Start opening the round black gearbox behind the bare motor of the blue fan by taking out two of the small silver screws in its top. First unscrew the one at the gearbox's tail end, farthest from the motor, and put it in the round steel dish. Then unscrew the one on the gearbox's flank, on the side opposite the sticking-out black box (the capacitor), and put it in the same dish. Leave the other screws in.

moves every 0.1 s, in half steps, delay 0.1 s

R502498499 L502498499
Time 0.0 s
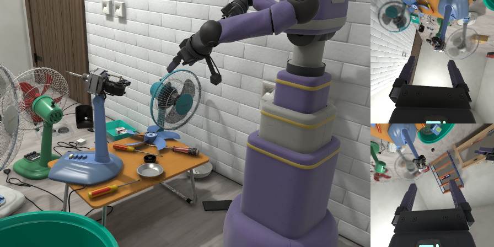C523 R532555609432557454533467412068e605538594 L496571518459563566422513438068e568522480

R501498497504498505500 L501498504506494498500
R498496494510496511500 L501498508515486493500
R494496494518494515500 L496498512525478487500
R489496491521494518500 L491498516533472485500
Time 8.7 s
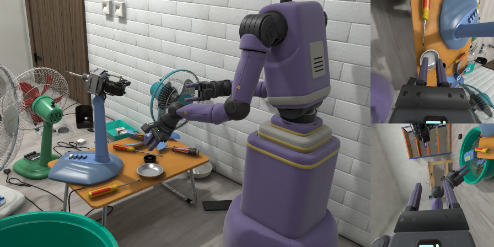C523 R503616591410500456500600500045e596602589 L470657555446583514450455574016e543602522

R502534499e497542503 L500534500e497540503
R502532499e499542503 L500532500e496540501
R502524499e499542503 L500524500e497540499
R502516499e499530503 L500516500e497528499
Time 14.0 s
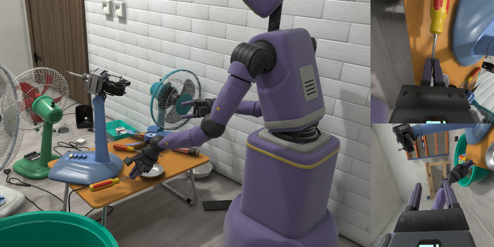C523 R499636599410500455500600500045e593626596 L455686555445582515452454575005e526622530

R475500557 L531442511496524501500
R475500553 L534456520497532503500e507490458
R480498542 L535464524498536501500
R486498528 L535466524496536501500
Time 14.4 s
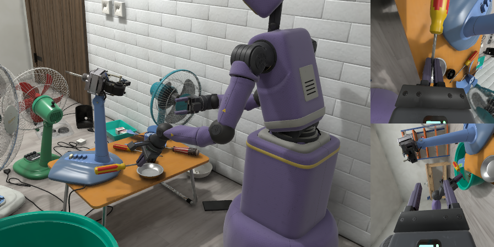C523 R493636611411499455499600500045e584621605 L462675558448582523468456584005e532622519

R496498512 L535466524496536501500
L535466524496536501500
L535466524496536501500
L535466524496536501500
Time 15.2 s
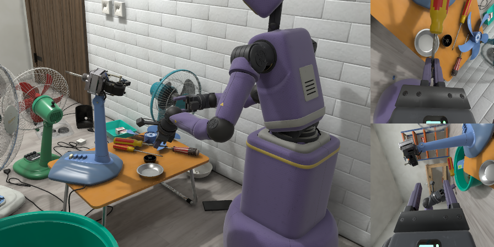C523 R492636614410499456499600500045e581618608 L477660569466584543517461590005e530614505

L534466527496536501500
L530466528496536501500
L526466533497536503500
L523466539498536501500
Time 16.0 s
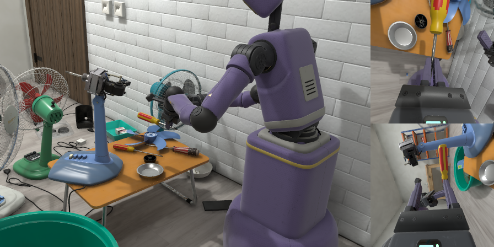C523 R492636614410500456499600500045e581618608 L488646584491586550563467570005e517608508

L516466541498534501500
L513470540498532501500
L512474536499528503500
L512476530499524503500
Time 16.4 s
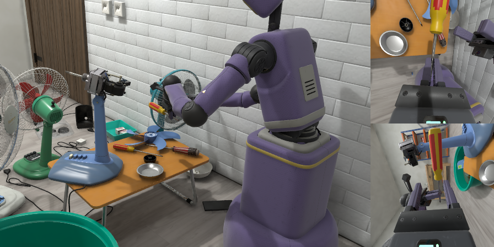C523 R492636614410500456499600500045e581618608 L491640593503587549579468552005e510607517

L510478522498520501500
L508486516500514500500
L504492507
hold
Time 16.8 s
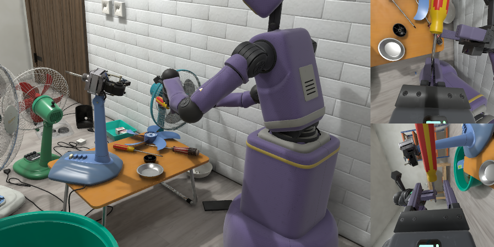C523 R492636614410500456499600500045e581618608 L493637598509588547585469542005e507606524

hold
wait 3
L501498502
hold
R502496499 L502498499
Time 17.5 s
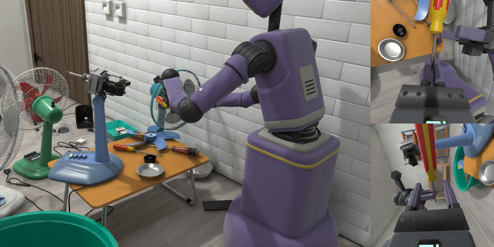C523 R492636614410500456499600500045e581618608 L493637598509588547585469542005e507606524

hold
hold
R504496499 L520498508503500501500
L535498518503498501500
L541498520503498501500
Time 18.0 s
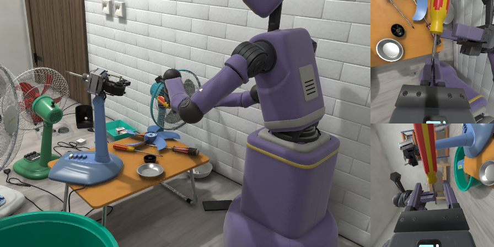C523 R492636614410500456499600500045e581618608 L495637599508587548585469542005e508607524

R504496499 L537498517503500501500
L532498515503500501500
L525498511503500501500
L515498506
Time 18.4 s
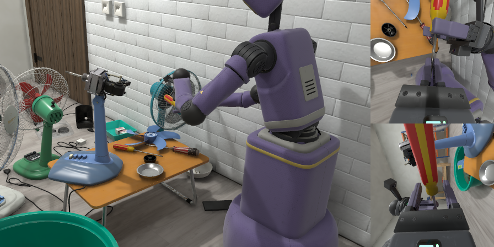C523 R492636614410500456499600500045e581618608 L503637603507587549585469542005e510610526

hold
hold
R504496499500500500460
R504496499500500500460
R504498499500500500460
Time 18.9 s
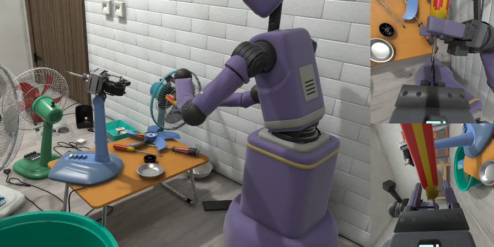C523 R492636614410500456500600500045e581618608 L504637604507587549585469542005e510610527

R502498499500500500463
R502496499
hold
hold
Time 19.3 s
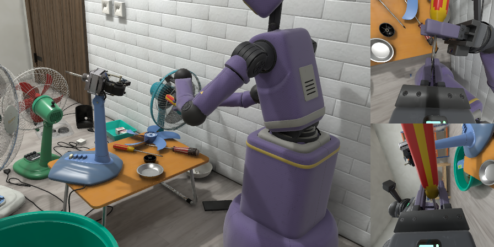C523 R492636614410500456500600500024e581618608 L504637604507587549585469542005e510610527

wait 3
L502498499500500500517
hold
hold
R504496499
L502488493
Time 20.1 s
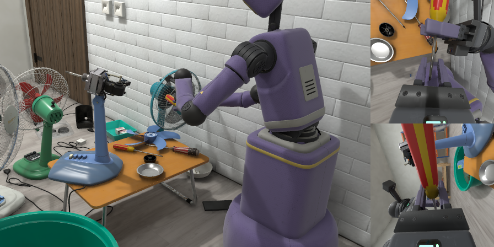C523 R492636614410500456500600500024e581618608 L504637604507587549585469542022e510610527

L500466481
L499446477497500503522
L497432484492500509500
R504496499508500504500 L496428499487502513500
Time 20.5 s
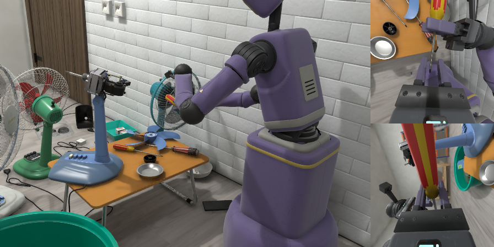C523 R492636614410500456500600500024e581618608 L503630600506587548585470543022e508608525

R504496499520500510500 L497432518482502516500
R502498499535500518500 L498438530479502520500e463456580
R502496499551500525500 L498444530481502519500e465442571
R504496499561500530500 L499452523485500518500e474444555
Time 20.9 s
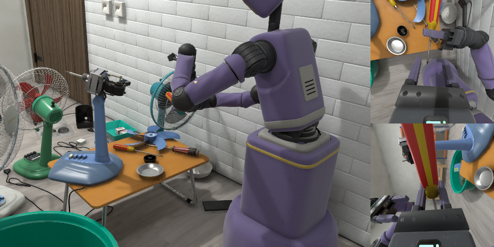C523 R492636614410500456492598515024e581618608 L502616604496593537589486544044e501600538

R504496499563500532500 L499460517488500515500e483452544
R504496499561500530500 L499472511492500509500e491468528
R504496499561500530500 L502486506497500503500
R504496499561500530500
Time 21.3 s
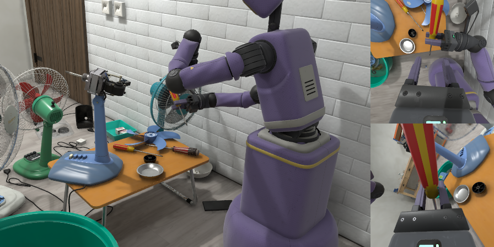C523 R492636614411500455471576558024e581619608 L501607608486595528589500545044e496589547

R502496499561502530500
R503496501563502532500
R504498501563500532500
R504498499561500530500
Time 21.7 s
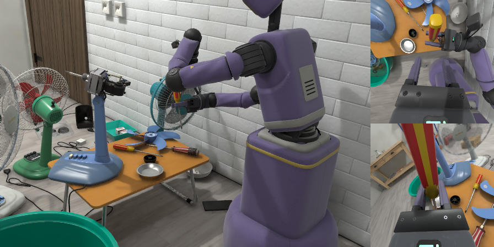C523 R492636614410500456458532585024e581619607 L501607608486595528589500545044e496589548

R504496499561500530500
R504496499556500528500
R502496499542500520500
R502496499525500513500
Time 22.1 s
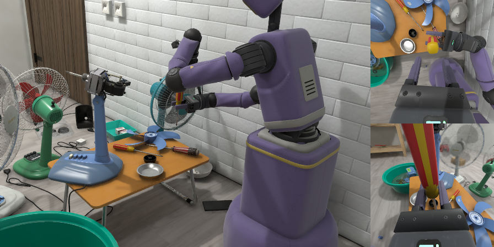C523 R492636614411500455456481588024e581619607 L501607608486595528589500545044e496589548

R504496499
hold
R504496499500500500500
hold
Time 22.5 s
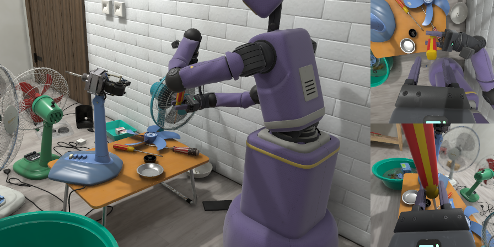C523 R492636614411500455458469585024e580619607 L501607608486595528589500545044e496589548

L501508502
L498526507e500498494
L495538510e499500492
L496544512
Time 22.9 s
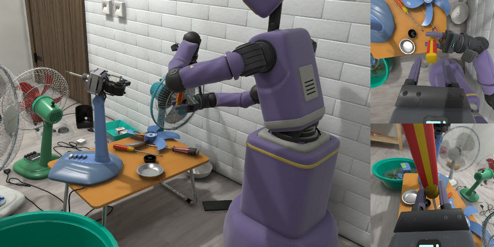C523 R492636614411500455458469585024e580618607 L501611609486595527589500545044e496589547

L496544512
L497538509
L498530507
L498522507
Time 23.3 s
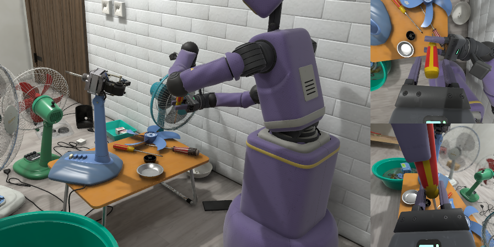C523 R492636614411500455458469585024e580618607 L499621612486595527589500545044e497592546

L499514504
L503504501
hold
L502498499
L502498499500500500460
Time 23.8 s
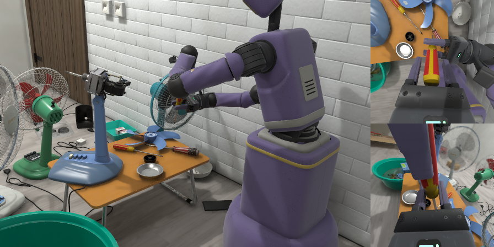C523 R492636614411500455458469585024e580618607 L499623613486595528589500545044e498594546

L502498499500500500460
L502498499500500500460
L502498499500500500462
hold
hold
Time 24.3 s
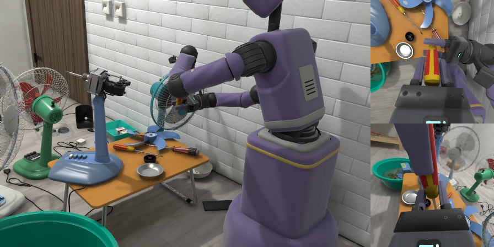C523 R492636614411500455458469585024e580618607 L499624613486595528589500545030e498594546

hold
hold
R504496499500500500512
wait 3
Le494486502
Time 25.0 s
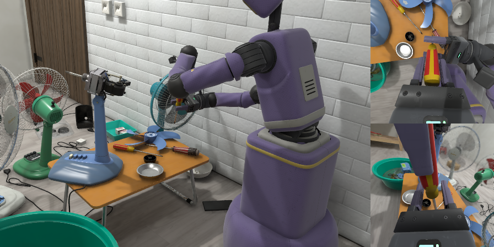C523 R492636614411500455457469585036e580618607 L499624613486595528589500545030e498594546

Le485464499
Le480450498
L502496499e481444500
L502496499e486444503
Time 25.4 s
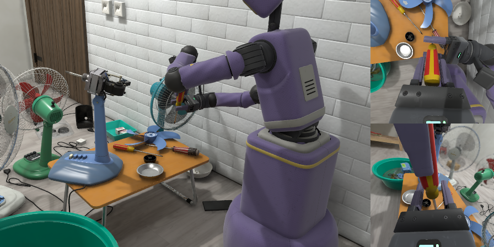C523 R492636614411500455457469585036e580618607 L499624613486595527589500545030e495587545

Le490448501
Le492446509
Le496446512
Le499448511
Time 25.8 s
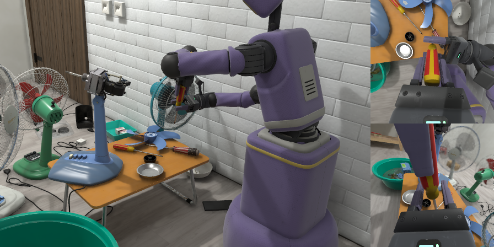C523 R492636614411500455457469585036e580619607 L499624613486595528589500545030e492574545

Le503448514
L491494492e503460508
L469486483e499480485
L453472473499504503500e498486469
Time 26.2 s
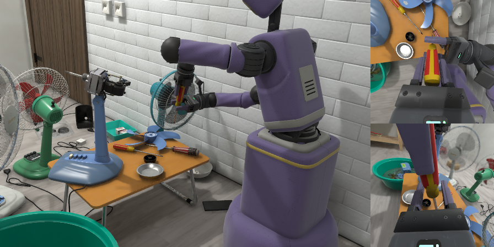C523 R492636614411500455457469585036e581619607 L498623612486595528589500545030e492563546

L451456466497510503500
L461442467493518504500
L480430471488526508500
L492422475486530509500
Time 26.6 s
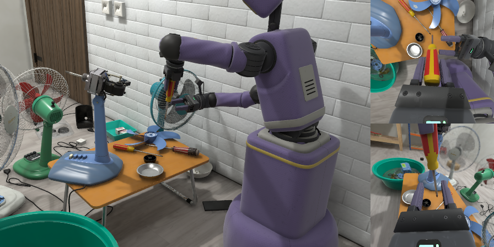C523 R492636614411500455457469585036e580618607 L488614606487595527593503538030e492559537

L494418475486532509500
L494418475486532509500
L494420475485532507500
L494420475485532507500e509468503
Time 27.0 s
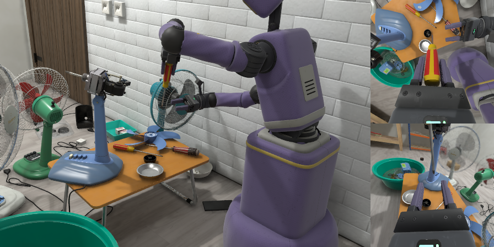C523 R492636614411500455457469585036e580618607 L485597600486597520598511514030e494553534

L494418475486532509500e511466507
L496418476486534509500e511470507
L496420476486534509500e512468511
L494418475486532509500e515466512
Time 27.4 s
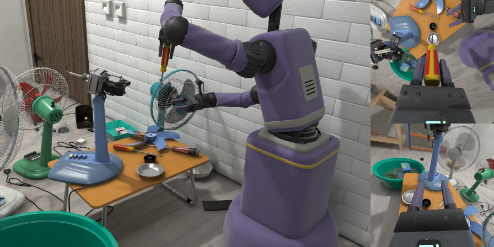C523 R492636614411500455457469585036e580618607 L483579594485598514598517487030e496546533

L494418475486532509500e515468514
L485424475486532509500e515472518
L473436477486532509500e511478521
L456456481486532509500e508486525
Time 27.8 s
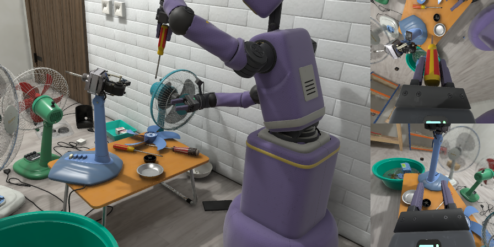C523 R492636614411500455457469585036e580619607 L480562589482598508590520462030e499539535

L435476482487532511500e504492530
L425490485489528510500
L426500487490524508500
L442512490492518507500
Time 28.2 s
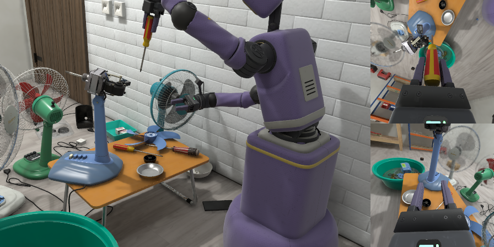C523 R492636614411500455457469585036e580619607 L467556585478597504578520440030e501536539

L467528496
L487528498492524503500
L497514499484560503500
L504502499478584503500
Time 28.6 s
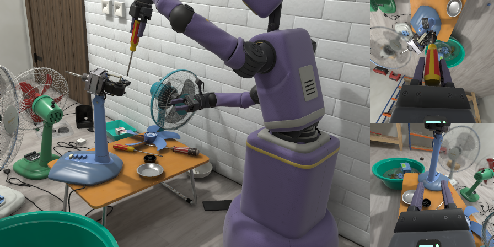C523 R492636614411500455457469585036e581619607 L457560584476597503567518428030e499539542

L506498500476590504500
L504498501478592503500e499498511
L504498499477592501500
L504498499477592501500
